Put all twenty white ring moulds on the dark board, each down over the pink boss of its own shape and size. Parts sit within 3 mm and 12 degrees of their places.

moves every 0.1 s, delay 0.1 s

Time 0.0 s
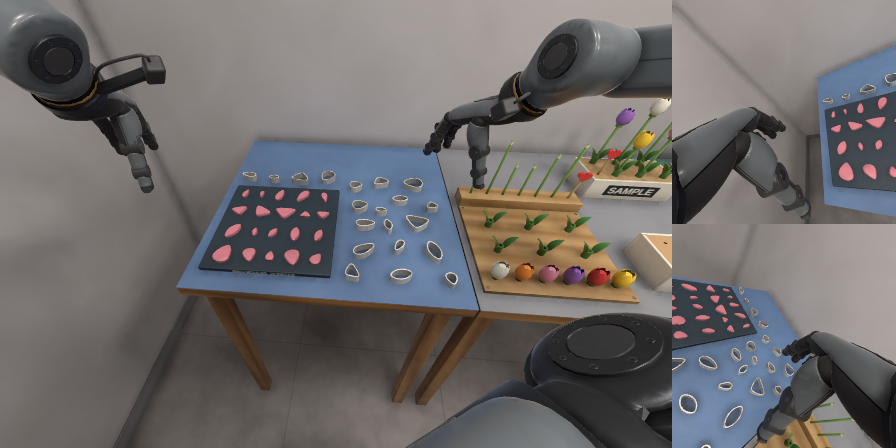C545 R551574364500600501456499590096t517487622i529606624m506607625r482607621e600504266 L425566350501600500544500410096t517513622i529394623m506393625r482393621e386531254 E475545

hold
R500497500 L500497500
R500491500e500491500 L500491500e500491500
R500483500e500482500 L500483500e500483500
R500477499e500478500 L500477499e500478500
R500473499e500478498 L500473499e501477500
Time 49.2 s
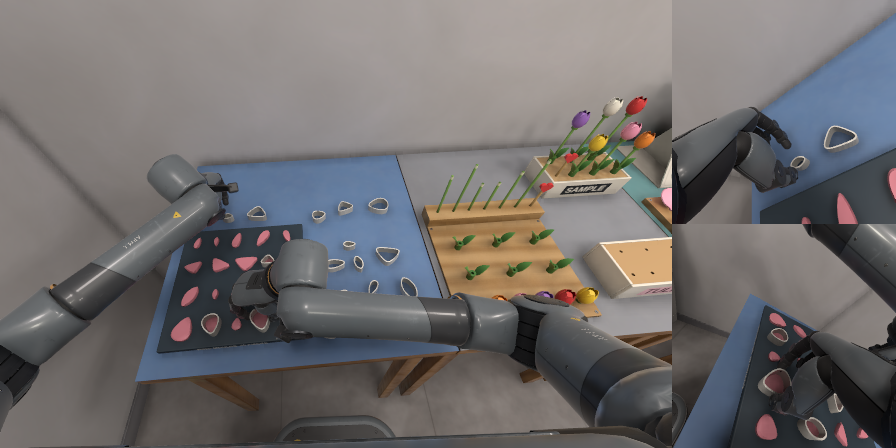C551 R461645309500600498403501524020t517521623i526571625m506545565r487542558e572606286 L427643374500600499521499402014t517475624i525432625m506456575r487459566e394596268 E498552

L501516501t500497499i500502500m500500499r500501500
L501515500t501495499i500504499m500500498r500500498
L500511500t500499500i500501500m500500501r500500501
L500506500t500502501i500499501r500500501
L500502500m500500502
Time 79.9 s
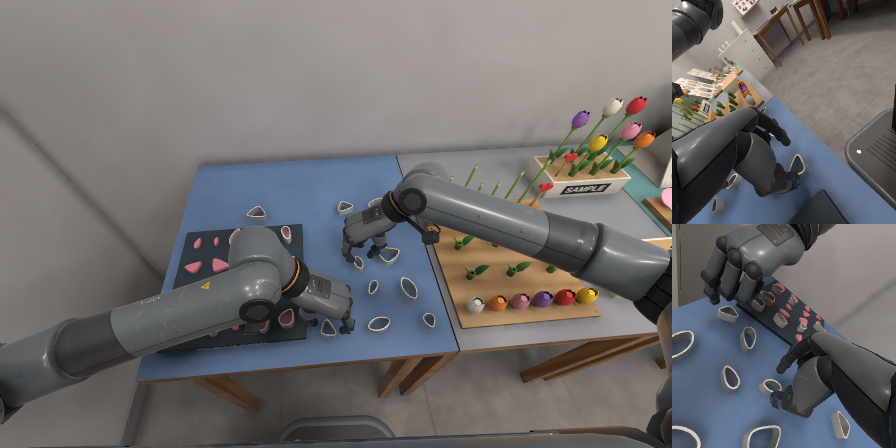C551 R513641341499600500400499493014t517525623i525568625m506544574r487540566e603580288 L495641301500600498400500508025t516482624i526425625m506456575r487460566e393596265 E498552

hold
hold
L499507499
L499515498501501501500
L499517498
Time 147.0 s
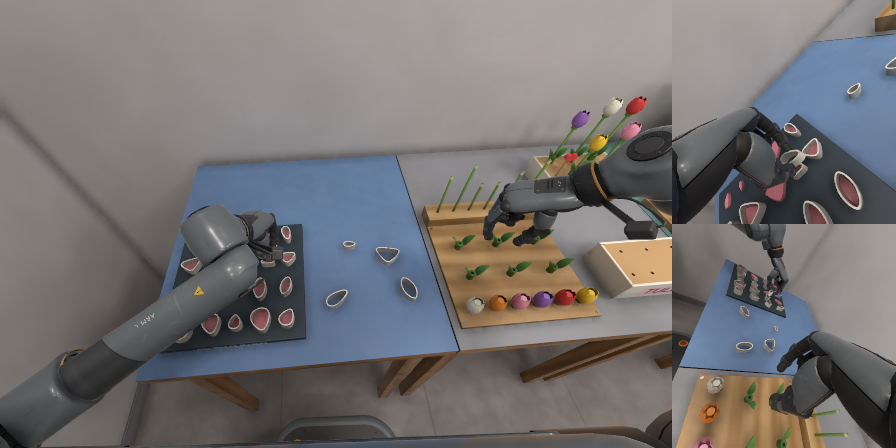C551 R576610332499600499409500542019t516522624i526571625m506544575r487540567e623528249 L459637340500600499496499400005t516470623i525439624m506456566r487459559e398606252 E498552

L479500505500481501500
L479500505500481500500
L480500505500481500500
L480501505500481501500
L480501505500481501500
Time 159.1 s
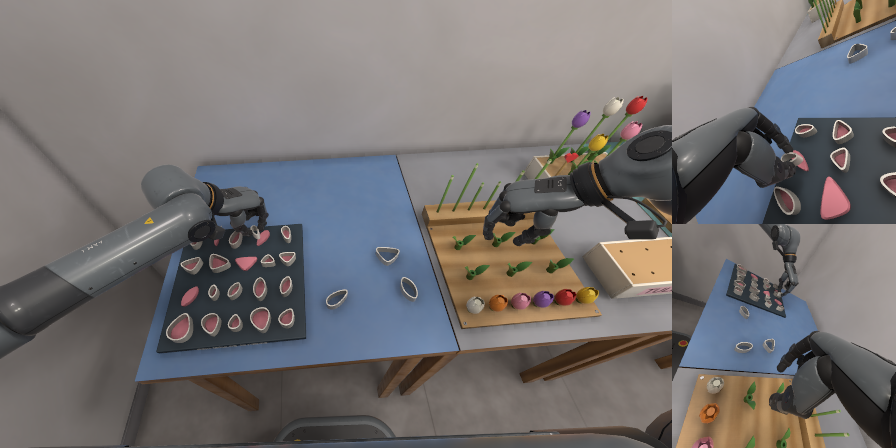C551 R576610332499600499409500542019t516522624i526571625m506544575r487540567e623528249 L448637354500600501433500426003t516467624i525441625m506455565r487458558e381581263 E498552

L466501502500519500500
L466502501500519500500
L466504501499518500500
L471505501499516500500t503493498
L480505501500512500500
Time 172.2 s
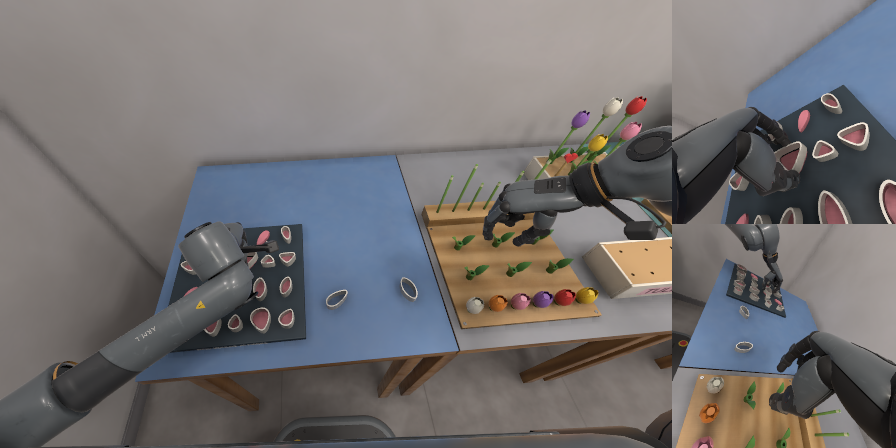C551 R576610332499600499409500542019t516522624i526571625m506544575r487540567e623528249 L446645339499600499534499406021t517480624i526429625m506456565r487458558e395605248 E498552

L500504500
hold
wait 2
Lt501496499i500504499
Lt500501500i500501500
Li500499500
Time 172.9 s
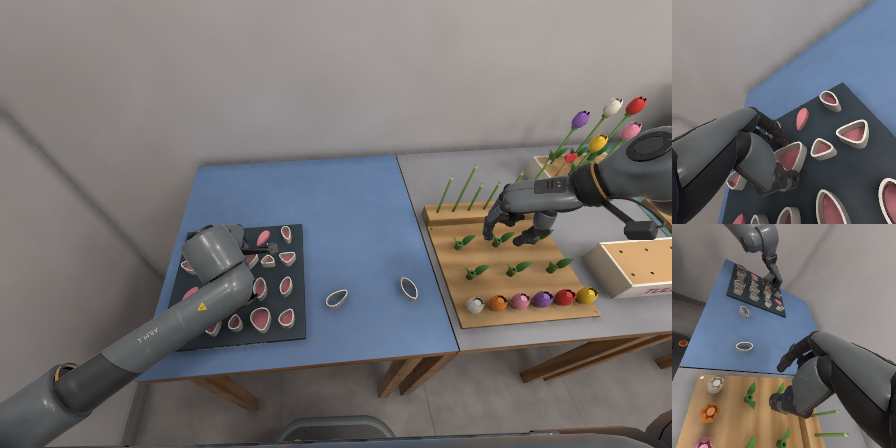C551 R576610332499600499409500542019t516522624i526571625m506544575r487540567e623528249 L446646339499600499534499406022t517481624i526429625m506456565r487458558e395605248 E498552

Lt500501500i500498500
Lt500502500i500498500
Lt500503500i500497500
Lt500504500i500495500m500500504r500501503
Lt500502500m500500506r500501505
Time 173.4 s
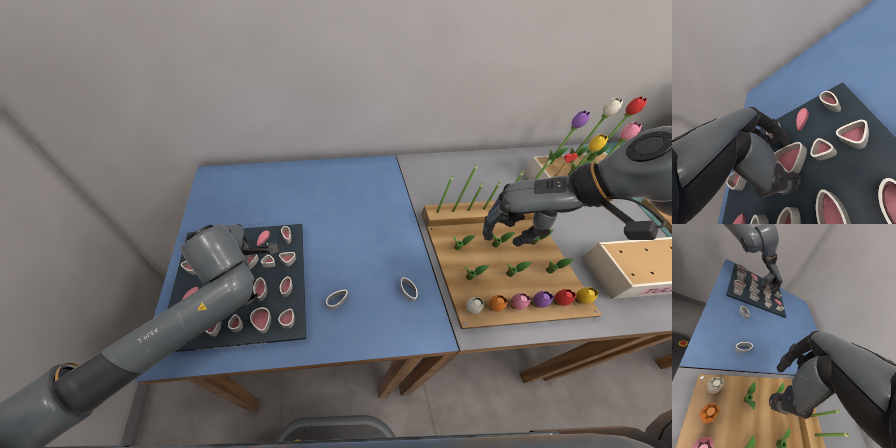C551 R576610332499600499409500542019t516522624i526571625m506544575r487540567e623528249 L446646339499600499534499406027t517484624i526426625m506456565r487458558e395605248 E498552

Lm500500506r500502506
Lm500500506r500501505
L500498500
L500494499m500500503r500500502
L500488499
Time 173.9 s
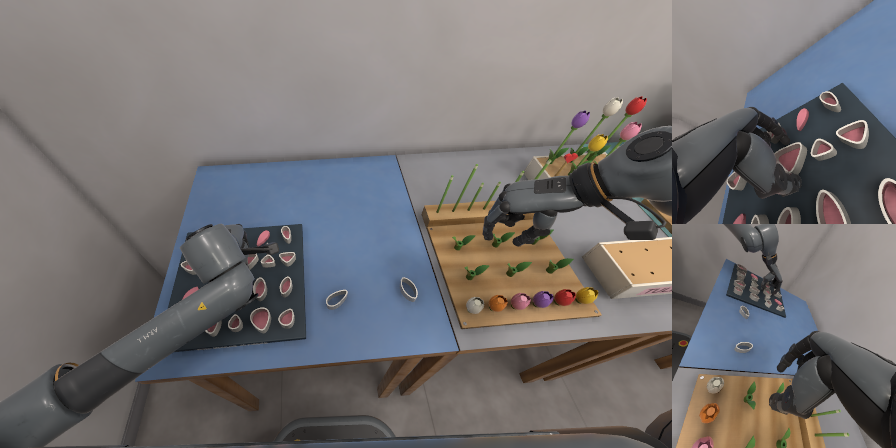C551 R576610332499600499409500542019t516522624i526571625m506544575r487540567e623528249 L446645339499600499534499406030t517485624i526422625m506456574r487460566e395605248 E498552

L500482499
L506481498
L515485494500499500500e504502509
L528490489500497500500
L540493483500496500500
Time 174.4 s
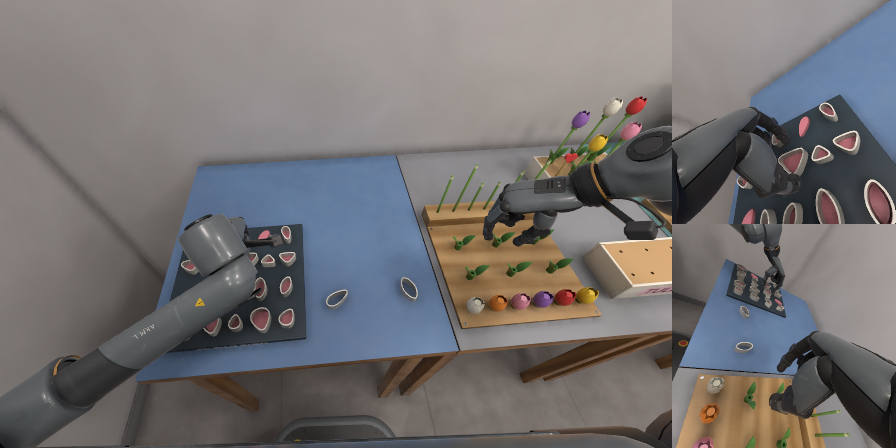C551 R576610332500600499409500542019t516522624i526571625m506544575r487540567e623528249 L452637336499600499536499407030t517485624i526422625m506456574r487460566e397606252 E498552

L548496480500496500500
L550499478500496500500
L550500478500496500500e534516515
L549502479500496500500e536514514
L549504479500496500500e539513511
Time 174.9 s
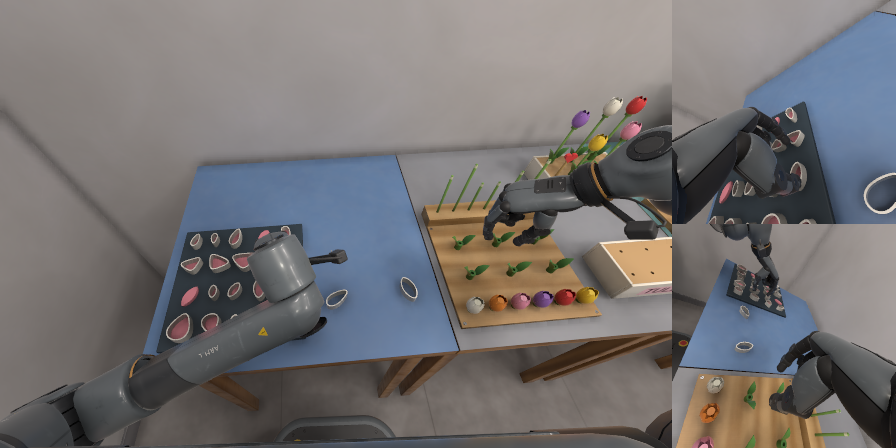C551 R576610332500600499409500542019t516522624i526571625m506544575r487540567e623528249 L478636325499600500543500410030t517485624i526422625m506456574r487460566e415615259 E498552

L550507478500496499500e541512508
L543508481500496499500e535509505
L530508487
L516508493499499500500
L506506497
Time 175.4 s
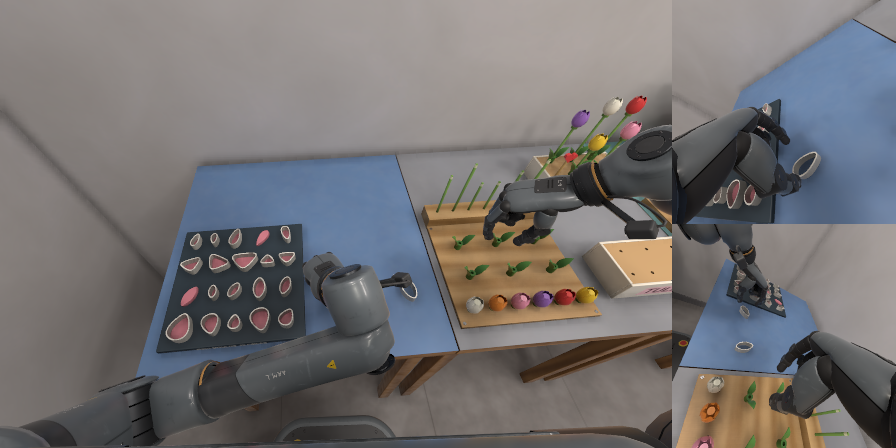C551 R576610332499600499409500542019t516522624i526571625m506544575r487540567e623528249 L497640317500600500548500412030t517485624i526422625m506456574r487460566e429619261 E498552

L501503499
L499502500
hold
hold
hold
L499508500500499500500t500495500i499506500
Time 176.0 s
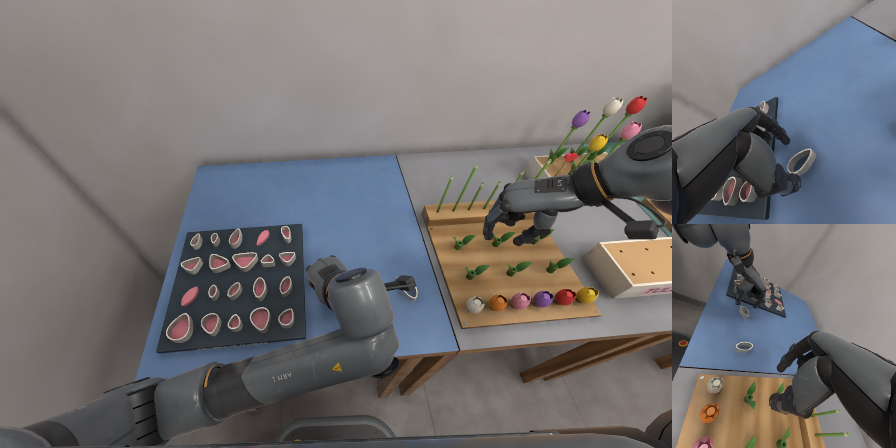C551 R576610332499600499409500542019t516522624i526571625m506544575r487540567e623528249 L498641317500600500548500412030t517485624i526422625m506456574r487460566e431619261 E498552

L498515501
L499517501t500495500
L500514500t500496499i500504499
L500510500t500499500i500500499
L500506500i500499500
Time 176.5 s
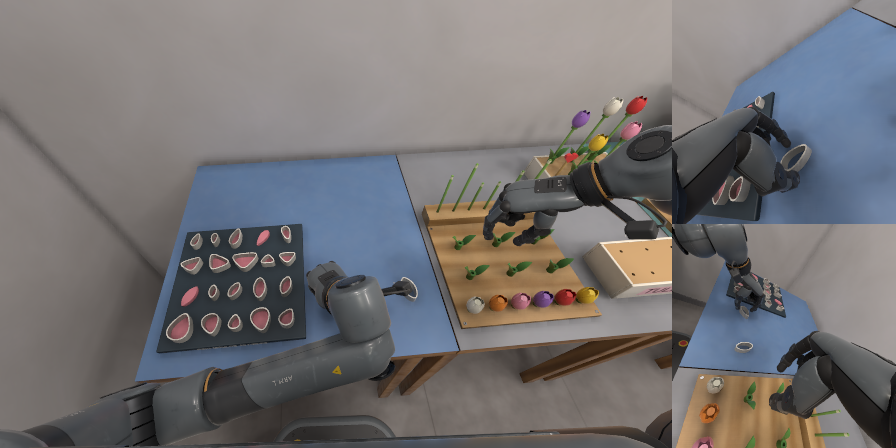C551 R576610332499600499409500542019t516522624i526571625m506544575r487540567e623528249 L497648317500600499549500413020t517479623i526429625m506456574r487460566e430619259 E498552

L500503500
hold
hold
Lt500497500i500503500
Lt500495500i499505500
Lt500495500i500505500
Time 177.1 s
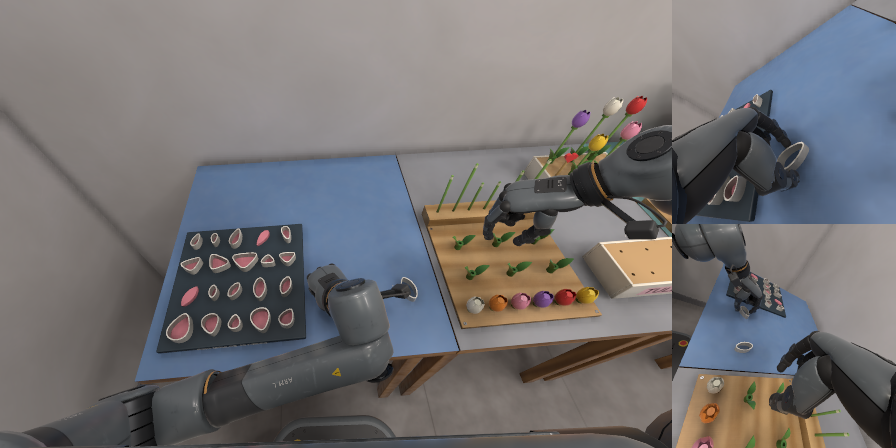C551 R576610332499600499409500542019t516522624i526571625m506544575r487540567e623528249 L497649317500600500549500413020t517479624i526429625m506456574r487460566e429619259 E498552

Lt500496500i500505500
Lt500496500i500505500
Lt500496500i500503500
Lt501497499i500504499
Lt501494499i500507498m500500497r500500497
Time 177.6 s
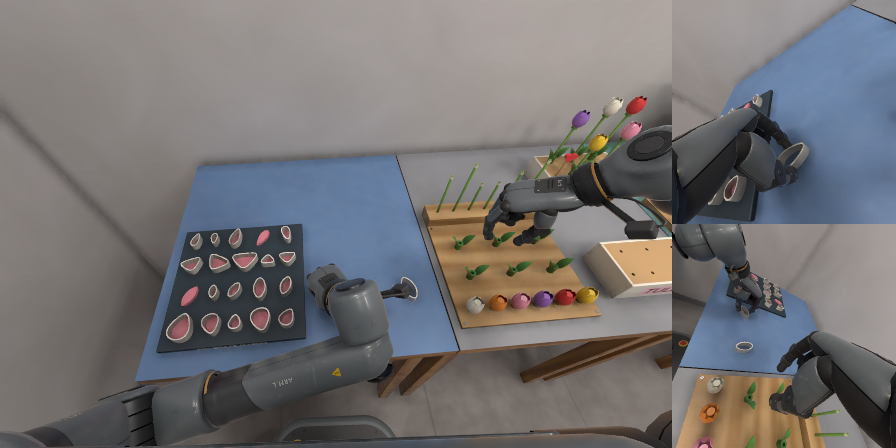C551 R576610332499600499409500542019t516522624i526571625m506544575r487540567e623528249 L497649317500600500549500413013t516474624i525434625m506456574r487460566e429619259 E498552

L500499500
L500495500t501492498i500507498m500500497r500500497
L500490500m500500497r500500497
L500482499m500500497r500500497
L499477500501501500500m500500497r500500497e501497507
